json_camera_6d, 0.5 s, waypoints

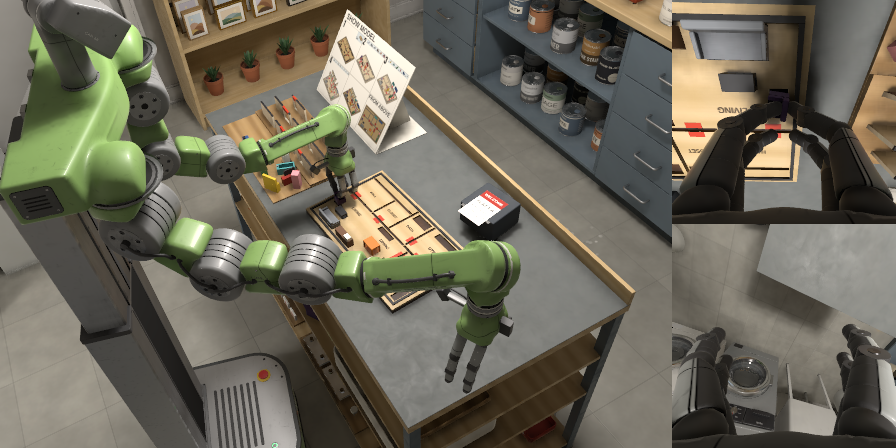R 264 236 1191, 10 67 73, 60 -62 49, 126, tips 18 -74 147, 18 74 147, -18 74 147, -18 -74 147. L 21 -101 1874, 11 67 73, -51 -59 62, 2, tips 19 10 147, 18 -9 147, -18 -15 146, -18 14 147. Base. Camera 1353, -10 -68 -73
{"right": {"position": [0.264, 0.236, 1.191], "rotation": [-0.791, -0.394, 0.469, 0.604, -0.625, 0.495], "gripper": 0.126, "thumb": [0.018, -0.074, 0.147], "index": [0.018, 0.074, 0.147], "middle": [-0.018, 0.074, 0.147], "ring": [-0.018, -0.074, 0.147]}, "left": {"position": [0.021, -0.101, 1.874], "rotation": [-0.852, 0.441, -0.283, -0.513, -0.593, 0.621], "gripper": 0.002, "thumb": [0.019, 0.010, 0.147], "index": [0.018, -0.009, 0.147], "middle": [-0.018, -0.015, 0.146], "ring": [-0.018, 0.014, 0.147]}, "base": [0.000, 0.000, 0.000]}

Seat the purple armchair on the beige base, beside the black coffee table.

{"right": {"position": [0.264, 0.236, 1.192], "rotation": [-0.790, -0.394, 0.469, 0.605, -0.623, 0.495], "gripper": 0.126, "thumb": [0.018, -0.074, 0.147], "index": [0.018, 0.074, 0.147], "middle": [-0.018, 0.074, 0.147], "ring": [-0.018, -0.074, 0.147]}, "left": {"position": [0.020, -0.104, 1.871], "rotation": [-0.846, 0.452, -0.282, -0.521, -0.590, 0.617], "gripper": 0.000, "thumb": [0.018, 0.009, 0.147], "index": [0.018, -0.007, 0.146], "middle": [-0.018, -0.015, 0.146], "ring": [-0.018, 0.014, 0.147]}, "base": [0.000, 0.000, 0.000]}
